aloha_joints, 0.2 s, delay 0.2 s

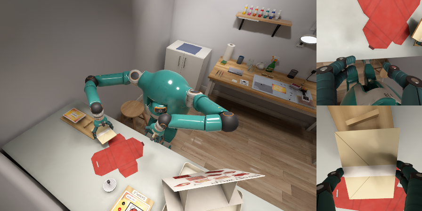R joints 75 73 -52 115 -95 90 73, 449 -251 77, 1 1 -100, -97 25 -1, 110, tips 0 -64 146, 12 63 148, -12 63 148. L joints 126 75 -98 131 -65 55 -14, 351 89 172, -7 -35 -93, 7 -94 34, 59, tips 0 38 145, 12 -38 147, -12 -37 147. Torso joints 433. Base. Camera 857 366 981, -66 -32 -68, -50 86 7
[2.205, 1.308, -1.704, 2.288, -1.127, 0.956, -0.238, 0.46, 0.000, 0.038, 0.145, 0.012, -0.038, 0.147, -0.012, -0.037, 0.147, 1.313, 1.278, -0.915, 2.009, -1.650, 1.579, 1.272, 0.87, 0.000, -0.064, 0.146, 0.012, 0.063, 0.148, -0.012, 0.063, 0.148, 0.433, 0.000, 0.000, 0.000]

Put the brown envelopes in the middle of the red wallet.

[2.206, 1.310, -1.704, 2.289, -1.126, 0.956, -0.238, 0.47, 0.000, 0.039, 0.145, 0.012, -0.038, 0.147, -0.012, -0.037, 0.147, 1.475, 0.949, -1.003, 1.902, -1.709, 1.664, 1.689, 0.75, 0.000, -0.056, 0.148, 0.012, 0.057, 0.149, -0.012, 0.057, 0.149, 0.432, 0.000, 0.000, 0.000]
